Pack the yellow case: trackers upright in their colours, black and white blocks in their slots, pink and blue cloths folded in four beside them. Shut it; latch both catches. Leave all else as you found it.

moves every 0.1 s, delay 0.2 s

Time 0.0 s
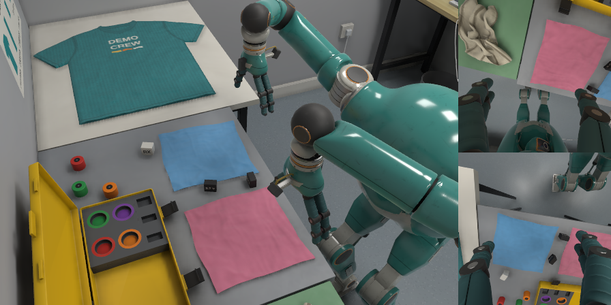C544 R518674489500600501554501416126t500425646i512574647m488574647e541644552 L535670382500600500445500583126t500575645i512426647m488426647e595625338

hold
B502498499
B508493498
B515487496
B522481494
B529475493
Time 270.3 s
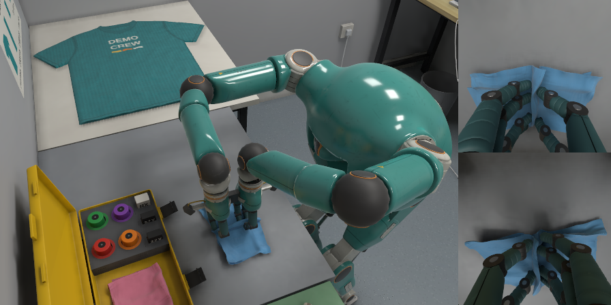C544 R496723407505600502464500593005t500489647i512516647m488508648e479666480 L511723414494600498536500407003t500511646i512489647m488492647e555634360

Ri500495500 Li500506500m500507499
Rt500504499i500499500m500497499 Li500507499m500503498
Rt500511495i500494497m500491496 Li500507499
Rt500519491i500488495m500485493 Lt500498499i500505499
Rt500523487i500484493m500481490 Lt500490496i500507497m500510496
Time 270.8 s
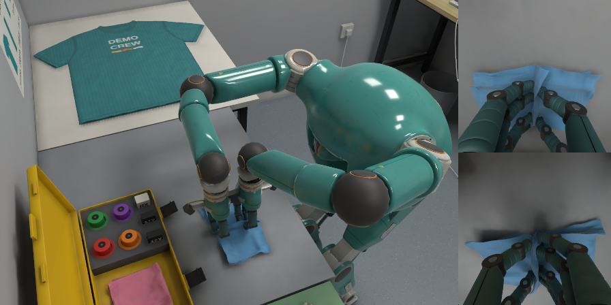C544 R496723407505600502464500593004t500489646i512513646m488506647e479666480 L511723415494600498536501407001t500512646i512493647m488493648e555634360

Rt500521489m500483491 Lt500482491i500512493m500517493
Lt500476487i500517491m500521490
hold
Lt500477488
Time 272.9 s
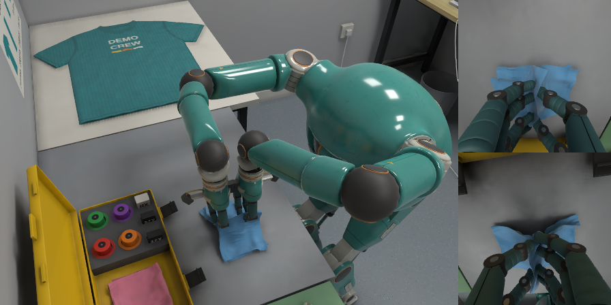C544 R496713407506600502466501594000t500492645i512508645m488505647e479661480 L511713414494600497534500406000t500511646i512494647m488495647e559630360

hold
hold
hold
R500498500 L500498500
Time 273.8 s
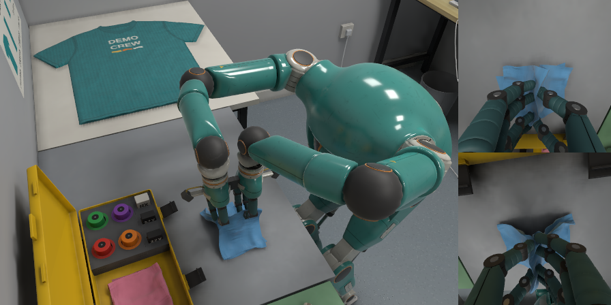C544 R496709407506600502466501594000t500492645i512508645m488505647e479659480 L511709414494600497534500406000t500511646i512494647m488495647e560628360

R499481500 L499481499500501500500
R499480500500502500500 L500480499
R500481500500503500500 L500481499500503500500
R499482501500505500500 L499482499500505500500
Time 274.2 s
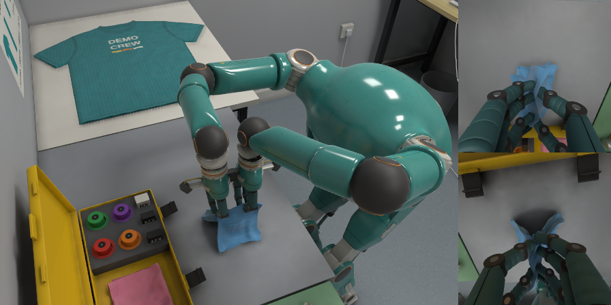C544 R496701407506600502467501594000t500492645i512508645m488505647e480655480 L510702413494600498533500406000t500511646i512494647m488495647e563625360

R498484502500508500500 L499485497499508500500
R498487502499511500500 L499487496499510500500
R498489503499513500500 L498489495499512500500
R498491503498514499500 L498490495498514500500
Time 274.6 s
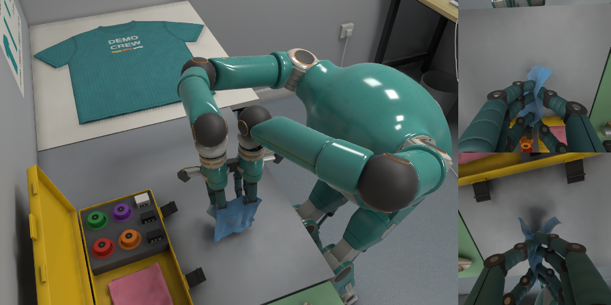C544 R495694408506600501476501597000t500492645i512508645m488505647e481651481 L510694413493600497524499403000t500511646i512494647m488495647e565623359

R498492503498515499500 L498491495498515500500
R497492504498516500500 L498492495498515500500
R497492503498516500500 L498493494498515500500
R498492503499515500500 L498493494498515500500
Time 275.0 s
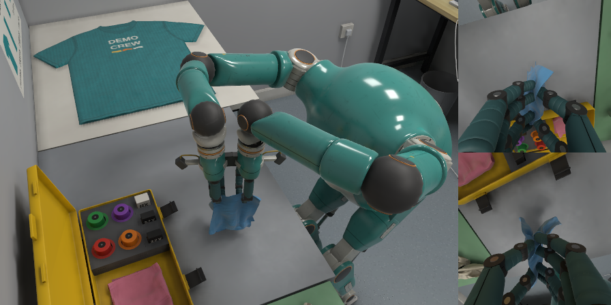C544 R495690409507600497498503600000t500493645i512508645m488505647e480649484 L509690410493600497503497400000t500511646i512494647m488495647e566624358

R498493503499515500500 L497493494498516500500
R499494503498515500500 L497494494499516500500e502499499
R499496503498515500500 L496496494499515500500
R499496502499516500500 L496496494498515501500
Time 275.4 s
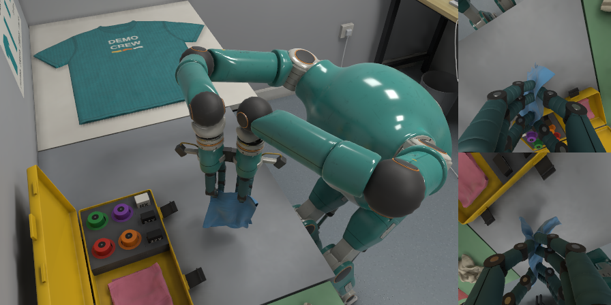C544 R494687410505600493522506597000t500493645i512508644m488505647e479647487 L508687408492600496479494402000t500511646i512494647m488495647e566624357

R499496502499516500500 L496496494498515501500
R499496502499515500500 L496496495499515501500
R499497503498515501500 L495496495499515501500
R499497503498515501500 L495497494498515500500
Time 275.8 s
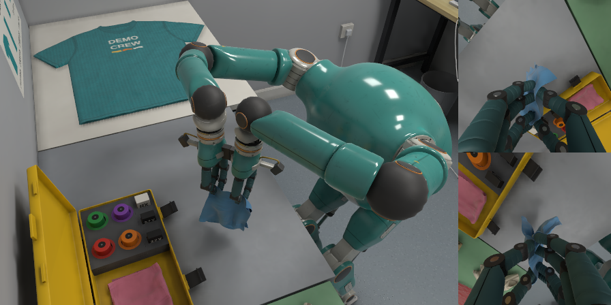C544 R493685411502599490544508589000t500493645i512508644m488505647e479645490 L506685405490599496457492410000t500511646i512494647m488495647e567625356

R499496502499515500500 L495497494498515500500
R499496501499515500500 L495497495499515501500
R500497501499516501500e502492503 L494497495499515502500
R501498501499516501500 L494497495499516501500
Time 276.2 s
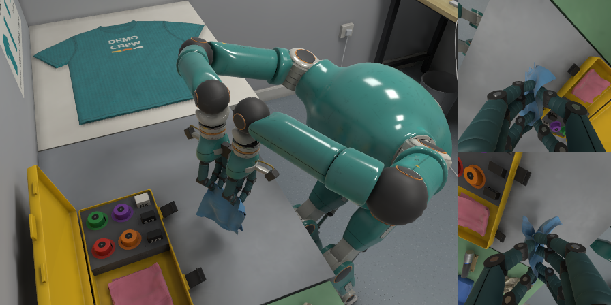C544 R493683412499599488564510576000t500493645i512507644m488505647e479643492 L504684403488599496438490423000t500511646i512494647m488496647e567627354

R501497501499515501500 L494497495499516501500
R500497501499515501500 L493497495499515501500
R500497500499515501500 L494498495499515501500
R500498500499515501500 L494498496499515502500
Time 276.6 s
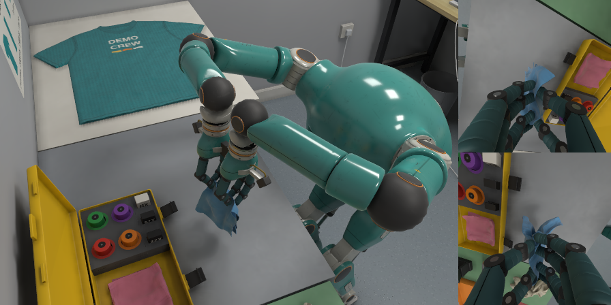C544 R493682413494599487580513559000t500493645i512507644m488505647e480640492 L501682401485599498421487440000t500510646i512494647m488496647e567629353

R501498500499514501500 L494498496499513502500
R501498501499511501500 L495498496499511501500
R500499501500508500500 L497499497500508500500
R499499500500505500500 L498499498500505500500
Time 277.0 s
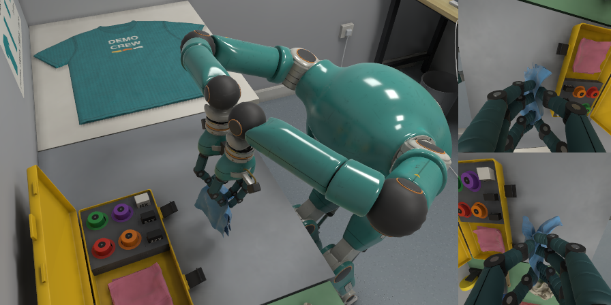C544 R493681413489599487590515540000t500493645i512507644m488505647e481638492 L498681399483599500411485458000t500510646i512494647m488496647e567631352

hold
R500500500500501500500
hold
hold
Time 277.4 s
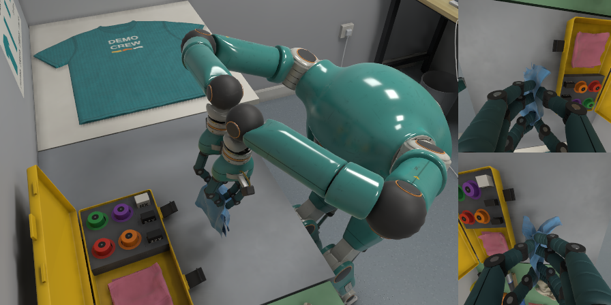C544 R493681413488599488593516534000t500493645i512507644m488505647e481638492 L497681398483599501408485463000t500510646i512494647m488496647e567631352

hold
hold
hold
hold
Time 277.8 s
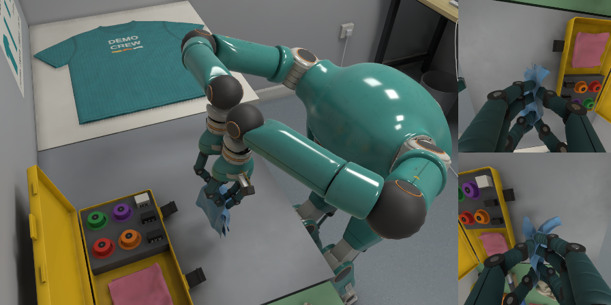C544 R493681413488599488593515534000t500493645i512507644m488505647e481638492 L497681398483599501408485463000t500510646i512494647m488496647e567631352

hold
hold
hold
hold
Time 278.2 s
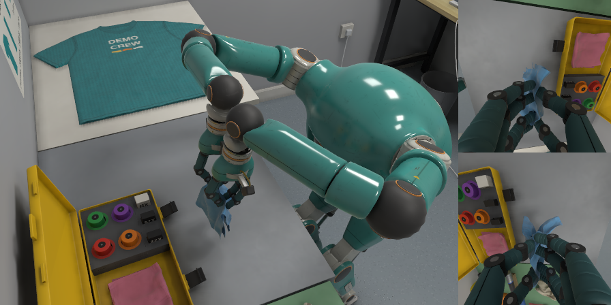C544 R493681413488599488593515534000t500493645i512507644m488505647e481638492 L497681398483599501408485463000t500510646i512494647m488496647e567631352

hold
hold
hold
hold
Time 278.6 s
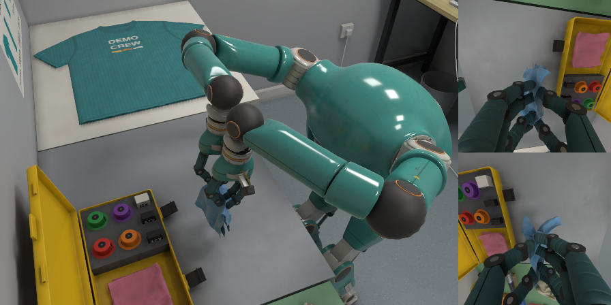C544 R493681413488599488593515534000t500493645i512507644m488505647e481638492 L497681398483599501408485463000t500510646i512494647m488496647e567631352

hold
hold
hold
hold
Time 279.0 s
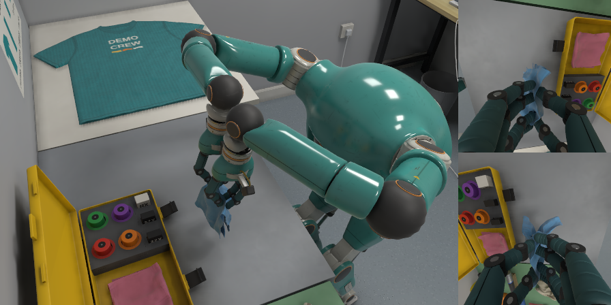C544 R493681413488599488593515534000t500493645i512507644m488505647e481638492 L497681398483599501408485463000t500510646i512494647m488496647e567631352

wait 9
B502502500
B510508500
B520516500
B529523500
B534528500
B536529500
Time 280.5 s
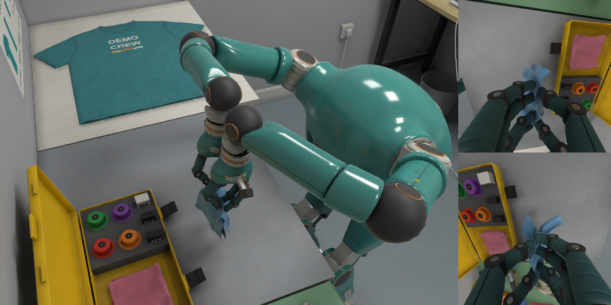C544 R490681406488598488593516534000t500493645i512507644m488505647e477638483 L495681392483599501408484463000t500510646i512494647m488496647e563631343

B533526500
B526521500
B516514500
hold
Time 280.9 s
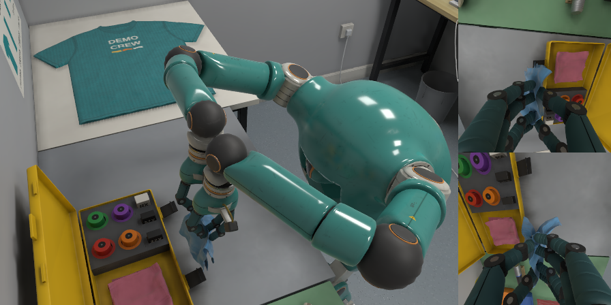C544 R482681388488599488593515534000t500493645i512507644m488505647e470638466 L487681373483599501408485463000t500510646i512494647m488496647e556631326

hold
hold
hold
hold
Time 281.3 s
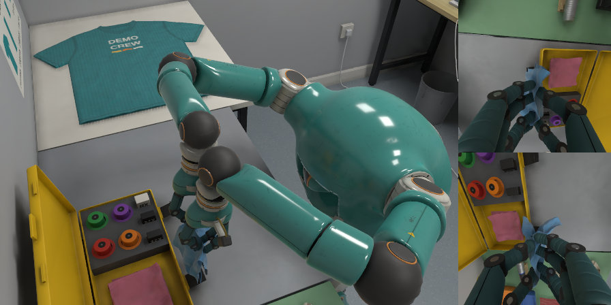C544 R482681385488599488593515534000t500493645i512507644m488505647e470638464 L486681371483599501408485463000t500510646i512494647m488496647e556631324

hold
hold
hold
hold
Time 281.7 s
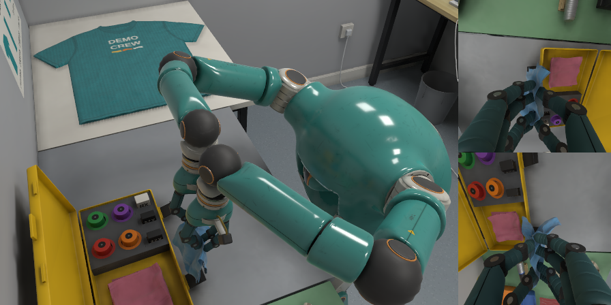C544 R481681385488599488593515534000t500493645i512507644m488505647e470638464 L486681371483599501408485463000t500510646i512494647m488496647e556631324

hold
hold
hold
hold
